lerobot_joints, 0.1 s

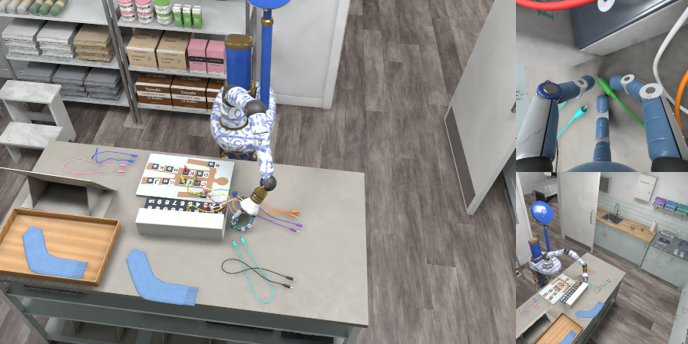R joints -29 56 -8 78 -55 46 -67, 689 100 21, 48 -52 -71, -48 53 -70, 24, tips 0 -20 147, 16 11 147, -17 11 147. Torso joints 530. Base. Camera 1857 306 1796, -64 -6 -76, -11 99 1
{"j1.pos": -29.0, "j2.pos": 56.4, "j3.pos": -7.7, "j4.pos": 77.6, "j5.pos": -54.7, "j6.pos": 45.9, "j7.pos": -67.2, "grip.pos": 17, "thumb_x.pos": 0.0, "thumb_y.pos": -19.7, "thumb_z.pos": 146.8, "index_x.pos": 16.4, "index_y.pos": 11.0, "index_z.pos": 147.0, "middle_x.pos": -17.1, "middle_y.pos": 11.1, "middle_z.pos": 147.0, "t1.pos": 530.3, "forward.pos": 0.0, "left.pos": 0.0, "turn_left.pos": 0.0}

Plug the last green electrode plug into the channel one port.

{"j1.pos": -28.8, "j2.pos": 56.7, "j3.pos": -7.4, "j4.pos": 77.5, "j5.pos": -54.6, "j6.pos": 45.7, "j7.pos": -67.8, "grip.pos": 13, "thumb_x.pos": 0.0, "thumb_y.pos": -15.8, "thumb_z.pos": 146.8, "index_x.pos": 13.4, "index_y.pos": 8.7, "index_z.pos": 146.9, "middle_x.pos": -14.0, "middle_y.pos": 9.4, "middle_z.pos": 146.9, "t1.pos": 530.3, "forward.pos": 0.1, "left.pos": 0.1, "turn_left.pos": 0.0}
